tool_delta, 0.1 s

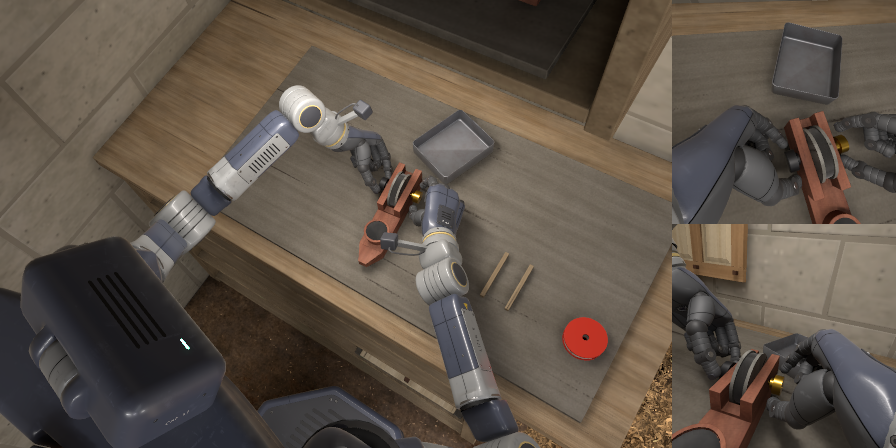R 2 1104 583, -33 74 59, 45 -42 79, 21, tips 15 22 124, 15 72 125, 6 43 73, -10 40 64, -22 40 58. L -70 1106 628, 30 72 -62, -43 -48 -76, 23, tips 15 -20 124, 15 -73 125, 6 -43 74, -10 -40 65, -21 -38 58. Base. Camera 1165, -13 89 43, 99 14 0

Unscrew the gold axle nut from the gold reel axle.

R499500501527500518499t500500500i500499500m500500501r500500501l500500500 L500502500526501517500t500500500i500500499m500500500r500500501l500499501
